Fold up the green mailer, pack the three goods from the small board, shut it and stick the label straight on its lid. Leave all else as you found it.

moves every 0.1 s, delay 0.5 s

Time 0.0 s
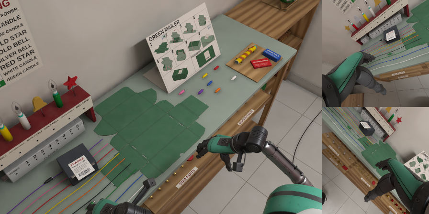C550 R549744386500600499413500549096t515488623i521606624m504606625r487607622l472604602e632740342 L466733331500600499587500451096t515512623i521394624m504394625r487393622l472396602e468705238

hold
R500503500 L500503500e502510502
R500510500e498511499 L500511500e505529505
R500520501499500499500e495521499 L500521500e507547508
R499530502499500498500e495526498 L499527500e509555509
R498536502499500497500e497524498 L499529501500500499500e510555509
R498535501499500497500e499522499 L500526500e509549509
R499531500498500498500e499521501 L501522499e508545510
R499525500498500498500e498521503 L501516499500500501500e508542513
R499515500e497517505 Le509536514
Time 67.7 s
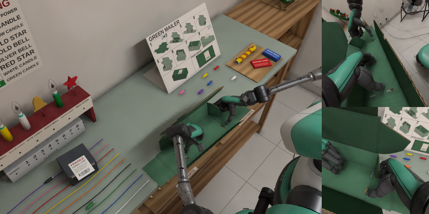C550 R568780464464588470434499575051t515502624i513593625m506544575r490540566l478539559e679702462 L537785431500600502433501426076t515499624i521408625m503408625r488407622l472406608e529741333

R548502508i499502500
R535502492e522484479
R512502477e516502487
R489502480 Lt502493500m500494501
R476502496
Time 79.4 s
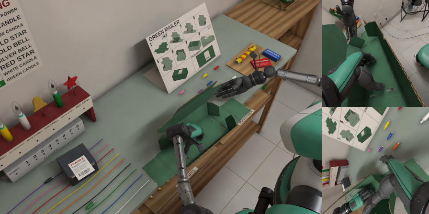C550 R570757484417506445468576557096t515464606i521629607m504630608r487631604l469625583e690723451 L537785431499600501433501426076t515498625i521408625m504407625r488407622l472406608e529741333

hold
hold
Rt500501501i500499502
Rt500505506i501493507m500496504r500490506l500498502
Rt500513512i502487512m501488510r500451510l501480516
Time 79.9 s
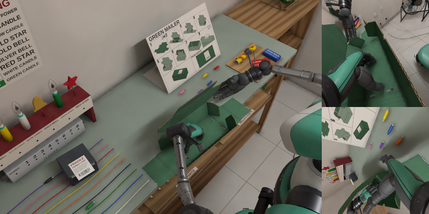C550 R567755486419493443464585539096t515464606i521629607m504630608r487631604l469625583e684722456 L537785431499600501433501426076t515499624i521408625m504408625r488407622l472406608e529741333

Rt498520514i502481514m502481514r501417485l506438518
Rt499519511i502482511m502485511r502424461l509419489
Rt500513506m501486508r501457453l508436463
Rt503506503l504473460
Rt501502501r501498490l501496478
Rl501500496
Rr501500499l501500498
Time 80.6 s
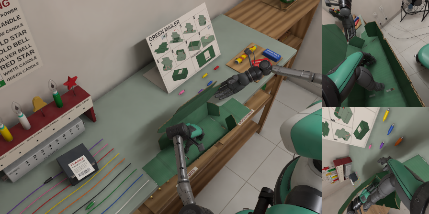C550 R567755486418493443464585540096t514479619i523615620m506616620r489564606l473585604e684722456 L537785431500600501433501426076t515499624i521408625m504408625r488407622l472406608e529741333

R498502502t500503501i500493501m500497500l500500498
R495507500t500508501i500487501m500491500
R492512498501500501500t500512501i500485501m500487500
R490515498t500512500i500487500m500488500
R490515498501500501500t499512500i500488500m500488500
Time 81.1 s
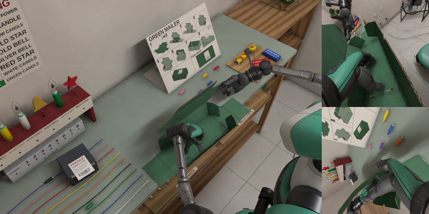C550 R567755486418493443464585540096t515488623i524606624m506606625r490540567l479539562e684722456 L537785431500600501433501426076t515499624i521408625m504408625r488407622l472406608e529741333

R490515498501500501500t499512500i500495500m500488500e494510501
R490515497501500501500t500507500i500496500m500495500e494513500
R489515497t500505500m500495500
R489512497501501500500t500503500i500496500m500499500r500500499
R490509496t501512499i499493499m500494499r500500498l501501498
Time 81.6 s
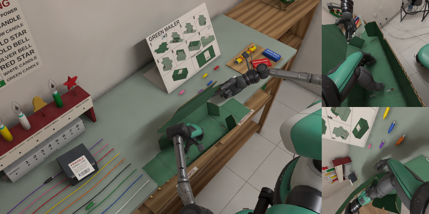C550 R565759485419492442463584540075t515501624i524588625m506592625r490540566l478539560e682722457 L537785431499600501433501426076t515499624i521408625m504408625r488407622l472406608e529741333

R490506495t500503500i500498500m500499500r500501500l501500500
R490504494499500499500t500499500i500502500r500500501
R490503494498500499500r500500501
R491502494498500498500
R491501494
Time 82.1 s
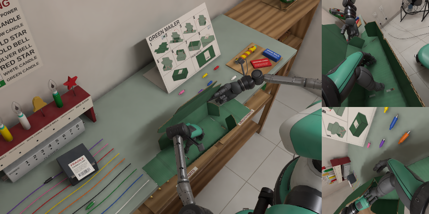C550 R560765482419492442462582542056t515511624i524582625m506583625r490540566l478539560e679726458 L537785431500600501433501426076t515499624i521408625m504408625r488407622l472406608e529741333

R491501494499500498500t500499500
R492501495498500498500 Lm499490502
R495500498495500496500 Lt503496501
R498500500493500494500
R499499501491500492500
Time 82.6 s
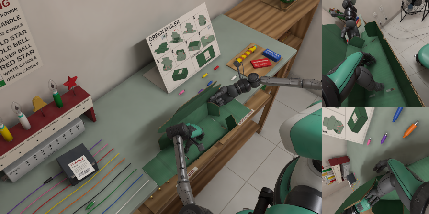C550 R555767478419492442463584541055t515512624i524582625m506582625r490540566l479539560e677727459 L537785431500600501433501426076t515499624i521408625m504408625r488407622l472406608e529741333

R499499501491500492500
R499499502491500492500 Lm498490501
R500500502491500492500 Lt502497500
R500500502492500493500
R499500501493500493500m500499500
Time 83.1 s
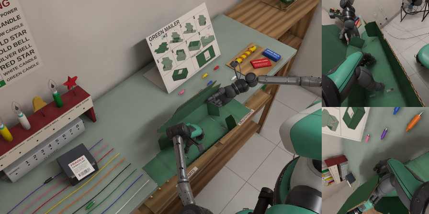C550 R553766476418493443469589534056t515511624i524582625m506582625r490540566l479539560e675724461 L537785431500600502433501426076t515499625i521408625m504408625r488407622l472406608e529741333

R499500501494500494500
R499500502494500495500m499498500
hold
Rt502500500m499496499
R500501501499499499500
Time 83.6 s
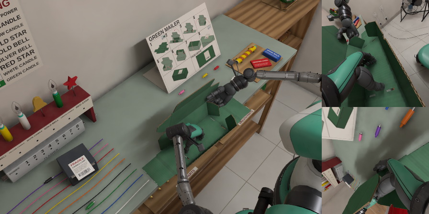C550 R553765476417496444481596521057t514511624i524582625m507584625r490540566l479539560e673721463 L537785431500600502433501426076t515499624i521408625m504408625r488407622l472406608e529741333

Rm498495499 Lt502497501
Rt503500500
hold
Rm498495499
hold
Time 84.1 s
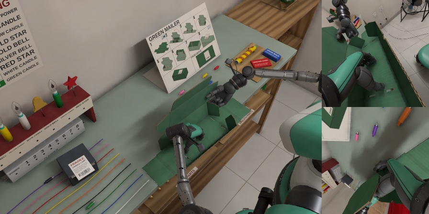C550 R553765476417497444486598515057t514511624i524582625m507584626r490540566l479539560e671721464 L537785431500600502433501426076t515499624i521408625m504408625r488407622l472406608e529741333

Rt503500501m498494499
hold
R500501501499500499500t503501501 Lm497490501
R500501501497500497500m499494499
R500501501494500495500
